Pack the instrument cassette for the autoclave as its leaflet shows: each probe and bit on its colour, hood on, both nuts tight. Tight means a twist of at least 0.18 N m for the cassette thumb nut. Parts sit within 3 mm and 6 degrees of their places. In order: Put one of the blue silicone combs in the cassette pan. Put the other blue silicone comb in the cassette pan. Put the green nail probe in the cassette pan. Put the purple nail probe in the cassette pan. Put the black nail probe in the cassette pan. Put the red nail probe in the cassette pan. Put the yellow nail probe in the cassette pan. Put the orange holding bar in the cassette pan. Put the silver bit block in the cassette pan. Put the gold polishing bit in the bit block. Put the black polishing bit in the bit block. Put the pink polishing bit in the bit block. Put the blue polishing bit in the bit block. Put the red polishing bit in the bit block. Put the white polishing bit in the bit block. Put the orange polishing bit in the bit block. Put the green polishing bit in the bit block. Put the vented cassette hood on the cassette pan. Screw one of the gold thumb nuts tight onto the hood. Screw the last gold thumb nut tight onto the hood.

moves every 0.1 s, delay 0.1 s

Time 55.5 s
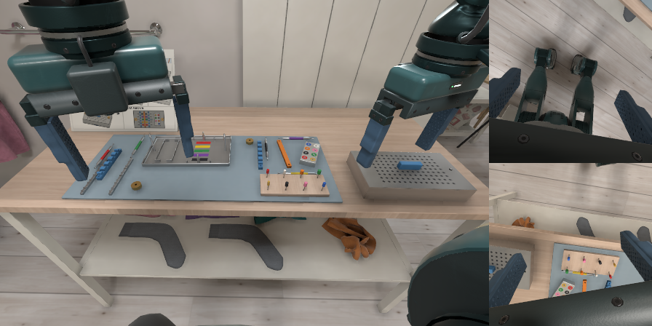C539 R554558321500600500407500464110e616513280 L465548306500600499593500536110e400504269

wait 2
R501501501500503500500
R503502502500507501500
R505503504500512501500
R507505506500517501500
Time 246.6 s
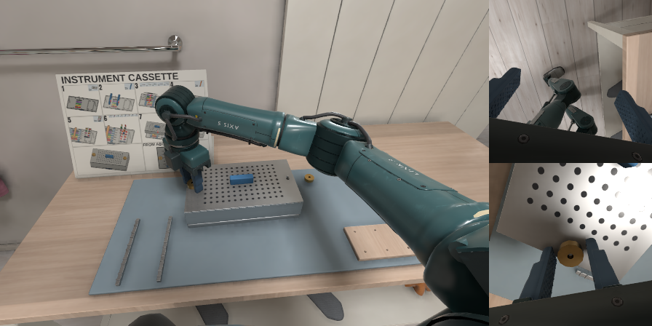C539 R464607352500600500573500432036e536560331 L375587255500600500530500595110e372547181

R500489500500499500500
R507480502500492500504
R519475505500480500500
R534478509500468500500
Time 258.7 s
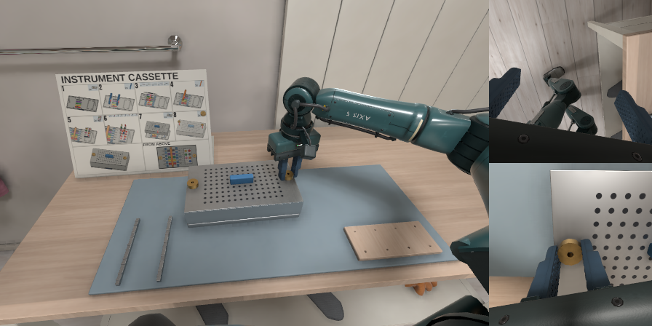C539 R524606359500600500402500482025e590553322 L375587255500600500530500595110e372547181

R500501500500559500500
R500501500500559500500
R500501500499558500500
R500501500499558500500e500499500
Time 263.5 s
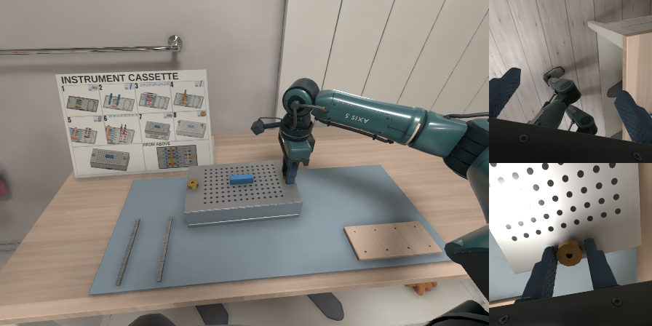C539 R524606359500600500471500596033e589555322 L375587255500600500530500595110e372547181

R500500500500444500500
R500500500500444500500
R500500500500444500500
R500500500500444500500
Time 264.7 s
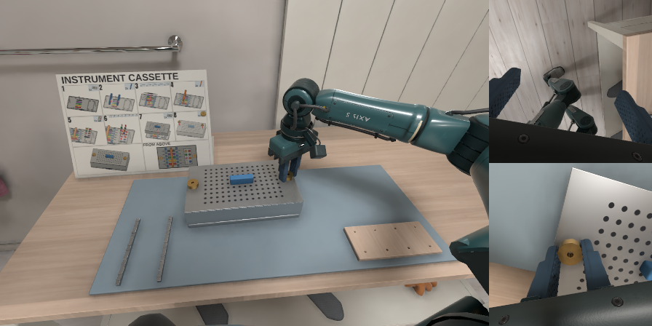C539 R524606359500600500418500443025e590553322 L375587255500600500530500595110e372547181

R500501500500535500500
R500501500500551500500
R500501500499555500500
R500501500499556500500e500500500
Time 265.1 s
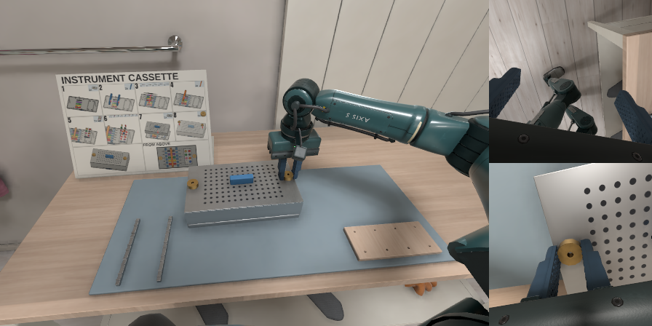C539 R524606359500600500400500505025e589554322 L375587255500600500530500595110e372547181

R500501500500556500500
R500501500500556500500
R500501500500556500500
R500501500500556500500
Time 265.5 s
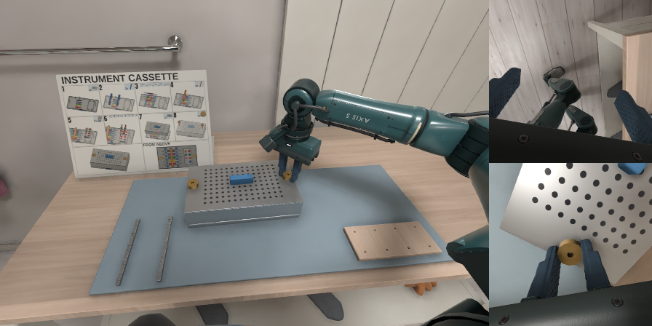C539 R524606359500600500438500578025e589555322 L375588255500600500530500595110e372547181

R499501500500556500500
R499501500500556500500
R499501501500556500500e499499501
R499501501500556500500
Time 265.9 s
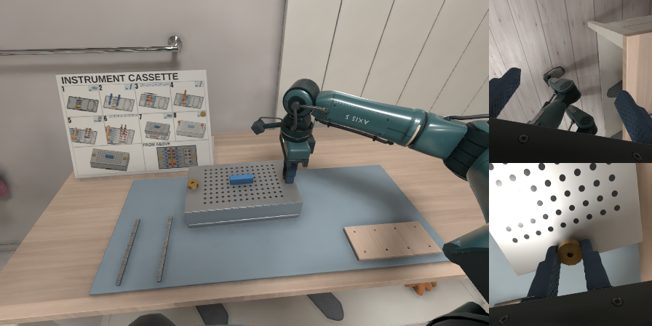C539 R524606359500600500517500598025e589555322 L375587255500600500530500595110e372547181

R499501501500556500500
R499501501500556500500
R499501501500556500500
R499501502500557500500
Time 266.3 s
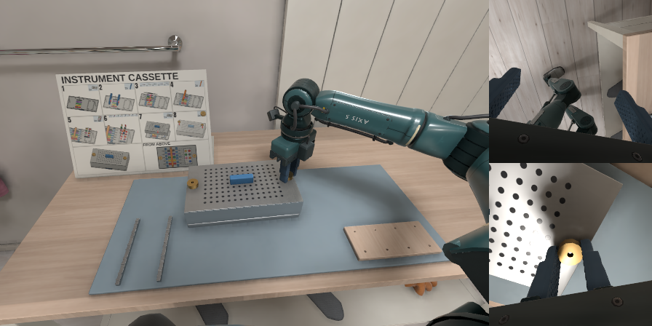C539 R524606359500600500585500552025e589556322 L375587255500600500530500595110e372547181

R500501502500556500500
R500501502500556500500
R500501502500556500500
R500501502500556500500
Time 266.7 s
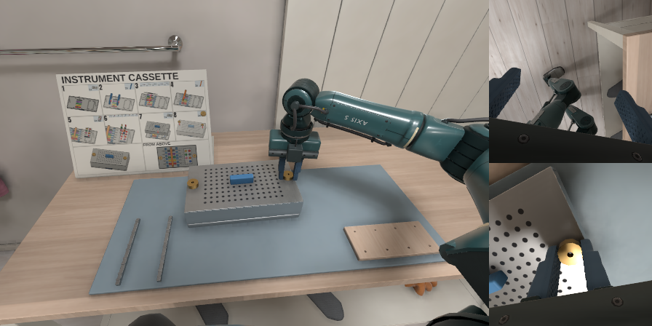C539 R524606359500600500596500471025e589558322 L375587255500600500530500595110e372547181

R500501502500557500500e500500500
R500501502500556500500
R501501502500556500500
R501501501500556500500
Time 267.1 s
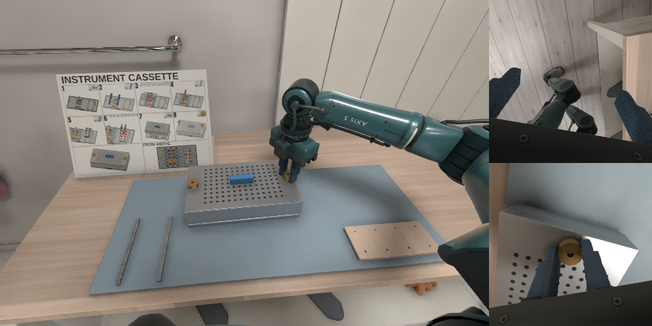C539 R524606359500600500542500409025e589558321 L375587255500600500530500595110e372547181

R501501501500557500500
R501501501500544500500
R501501501500520500500
R501501501500505500500
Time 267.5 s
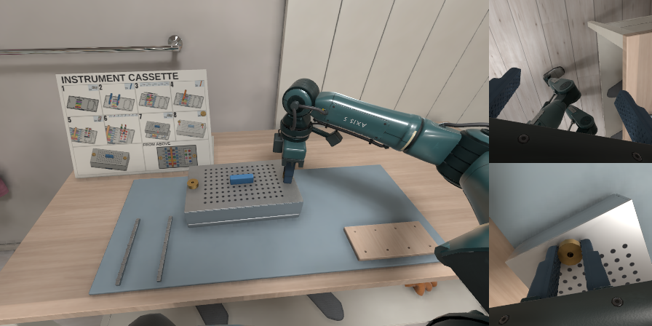C539 R524606359500600500483500402025e589559321 L375587255500600500530500595110e372547181

hold
hold
R501501501500500500510
R501501501500500500508
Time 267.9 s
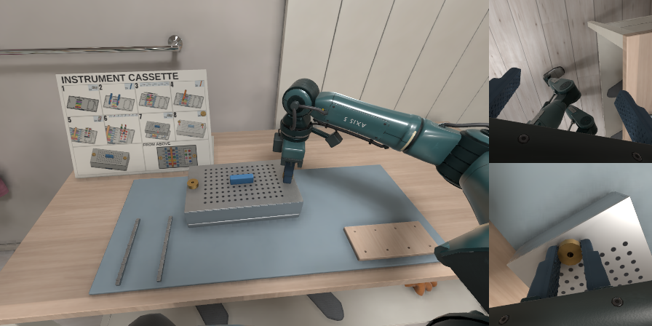C539 R524606359500600500482500402031e588559321 L375587255500600500530500595110e372547181

hold
hold
R500499500500487500500
R500500500500465500500
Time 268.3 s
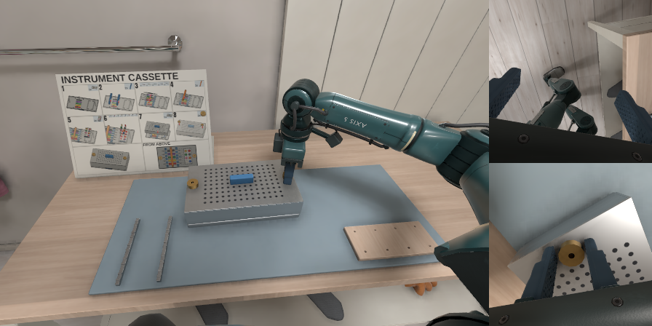C539 R524606359500600500489500401033e589559321 L375587255500600500530500595110e372547181

R500500500500450500500
R500500500500444500500
R500500500500444500500
R500500500500445500500
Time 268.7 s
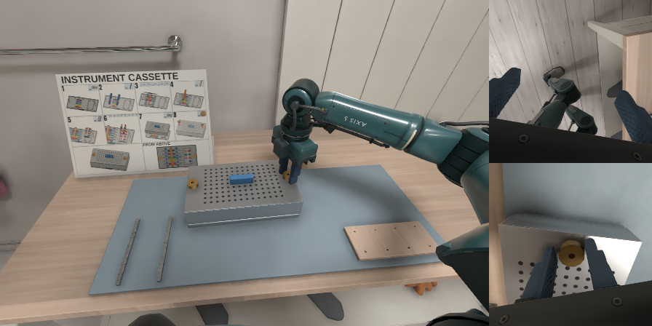C539 R524606359500600500563500423033e589559321 L375587255500600500530500595110e372547181

R500500500500444500500e502494500
R500500500500443501500
R500499500500444501500
R500500500501444500500
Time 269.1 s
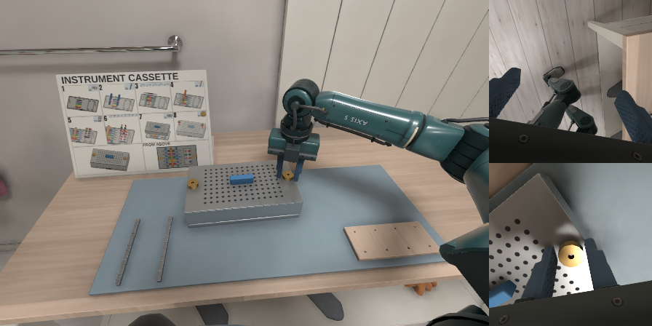C539 R524606359500600499600500497033e589557321 L375587255500600500530500595110e372547181

R500500500501444500500
R500500500500444500500
R500500500500444500500
R500500500500444500500
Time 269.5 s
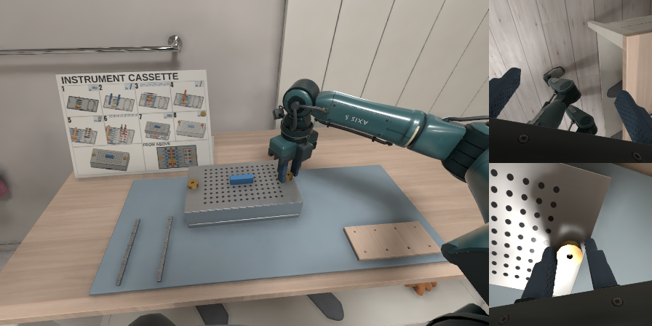C539 R524606359500600500568500573033e589556321 L375587255500600500530500595110e372547181

R500500500500445500500
R500500500500444500500
R500500500500444500500
R500500500500444500500e500495501
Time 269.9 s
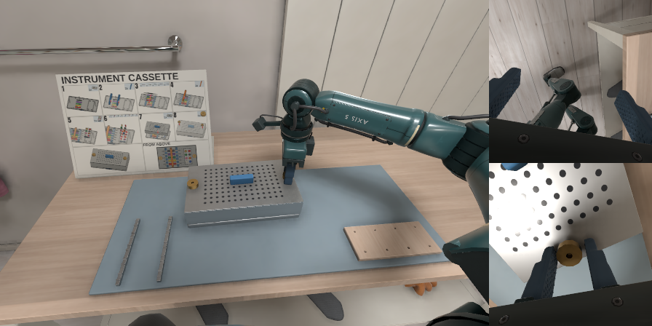C539 R524606359500600500491500600033e589556322 L375587255500600500530500595110e372547181

R500500500500444500500
R500500500500444500500
R500500500500444500500
R500500500500444500500
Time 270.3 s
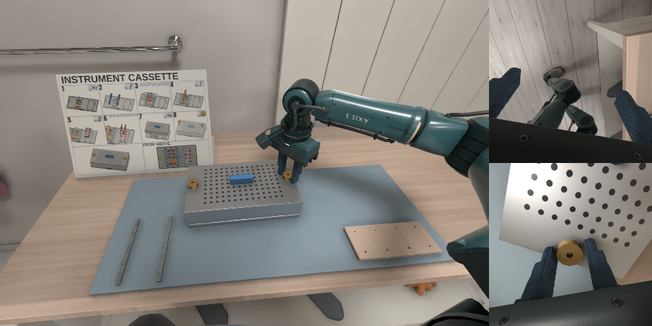C539 R524606359500600500420500559033e589554322 L375587255500600500530500595110e372547181

R500500500500444500500
R500499500500444500500
R500499500500444500500
R500500500500444500500
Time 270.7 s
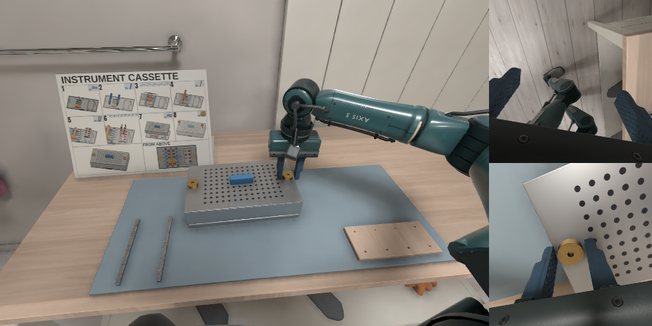C539 R524606359500600500402500479033e590554322 L375587255500600500530500595110e372547181

R500501500500457500467
R500500500500479500500
hold
hold
